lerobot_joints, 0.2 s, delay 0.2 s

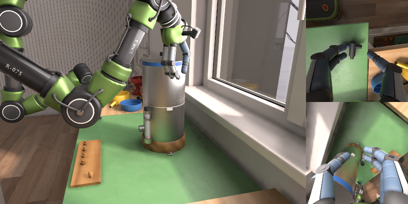R joints 3 45 106 30 -106 158, 663 -189 337, 16 7 -98, -77 -61 -17, 32, tips 0 -25 145, 12 25 146, -12 24 147. L joints 7 -16 137 -46 -100 -123, 345 345 59, 2 12 -99, 15 98 12, 49, tips 0 33 145, 12 -33 146, -12 -32 146. Torso joints 478. Base. Camera 450 -850 452, 18 94 -29, 98 -19 -1
{"right_j1.pos": 3.1, "right_j2.pos": 45.2, "right_j3.pos": 106.3, "right_j4.pos": 29.9, "right_j5.pos": -106.2, "right_j6.pos": 158.3, "right_grip.pos": 26, "right_thumb_x.pos": 0.0, "right_thumb_y.pos": -25.1, "right_thumb_z.pos": 145.0, "right_index_x.pos": 11.5, "right_index_y.pos": 24.5, "right_index_z.pos": 146.5, "right_middle_x.pos": -11.5, "right_middle_y.pos": 23.9, "right_middle_z.pos": 146.6, "left_j1.pos": 6.7, "left_j2.pos": -15.5, "left_j3.pos": 136.5, "left_j4.pos": -45.6, "left_j5.pos": -100.4, "left_j6.pos": -122.7, "left_grip.pos": 39, "left_thumb_x.pos": 0.0, "left_thumb_y.pos": 33.5, "left_thumb_z.pos": 145.0, "left_index_x.pos": 11.5, "left_index_y.pos": -32.6, "left_index_z.pos": 146.4, "left_middle_x.pos": -11.5, "left_middle_y.pos": -32.1, "left_middle_z.pos": 146.3, "t1.pos": 478.3, "forward.pos": 0.0, "left.pos": 0.0, "turn_left.pos": 0.0}

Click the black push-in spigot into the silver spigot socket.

{"right_j1.pos": 3.1, "right_j2.pos": 45.9, "right_j3.pos": 106.2, "right_j4.pos": 30.0, "right_j5.pos": -106.7, "right_j6.pos": 158.6, "right_grip.pos": 26, "right_thumb_x.pos": 0.0, "right_thumb_y.pos": -24.6, "right_thumb_z.pos": 145.0, "right_index_x.pos": 11.5, "right_index_y.pos": 24.6, "right_index_z.pos": 146.4, "right_middle_x.pos": -11.5, "right_middle_y.pos": 23.5, "right_middle_z.pos": 146.6, "left_j1.pos": 6.6, "left_j2.pos": -15.1, "left_j3.pos": 137.2, "left_j4.pos": -45.8, "left_j5.pos": -101.2, "left_j6.pos": -123.5, "left_grip.pos": 39, "left_thumb_x.pos": 0.0, "left_thumb_y.pos": 33.4, "left_thumb_z.pos": 144.8, "left_index_x.pos": 11.5, "left_index_y.pos": -32.8, "left_index_z.pos": 146.3, "left_middle_x.pos": -11.5, "left_middle_y.pos": -32.0, "left_middle_z.pos": 146.2, "t1.pos": 466.5, "forward.pos": 0.0, "left.pos": 0.1, "turn_left.pos": 0.0}
